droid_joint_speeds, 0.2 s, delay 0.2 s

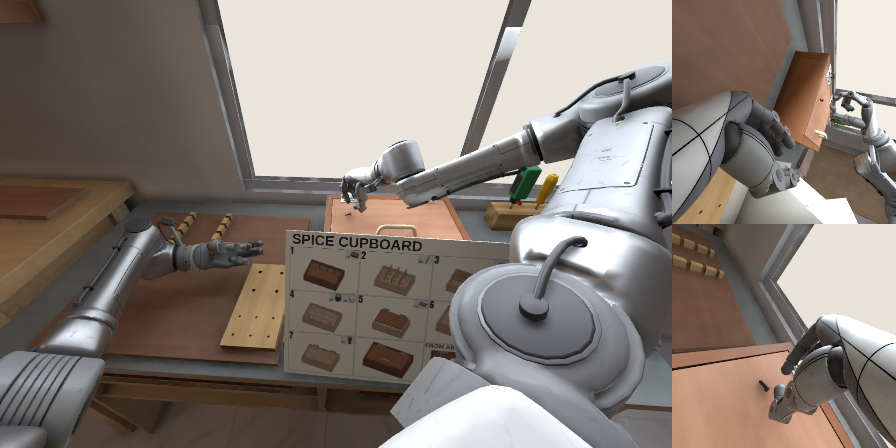R joints 76 105 -108 120 29 -23 79, 568 -512 142, 15 0 -99, 99 -2 15, 6, tips 17 35 122, 18 67 124, 7 47 80, -11 44 71. L joints 67 -1 -28 32 114 -87 49, 606 -210 135, -76 -56 33, -21 69 69, 24, tips 15 -30 134, 26 -70 135, 6 -70 136, -11 -44 71. Torso joints 681. Base. Head -41 39. Camera 120 -60 590, 58 -51 -63, -66 -76 0

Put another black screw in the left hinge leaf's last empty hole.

[0.07, -0.16, 0.07, 0.08, 0.35, -0.71, 0.37, 0.94, 0.000, 0.000, 0.000, 0.000, 0.000, 0.000, 0.000, 0.000, 0.000, 0.000, 0.000, 0.000, 0.00, 0.00, 0.00, 0.00, 0.00, 0.00, 0.00, 0.77, 0.000, 0.000, 0.000, 0.000, 0.000, 0.000, 0.000, 0.000, 0.000, 0.000, 0.000, 0.000, 0.000, 0.000, 0.000, 0.00, 0.00, 0.00]
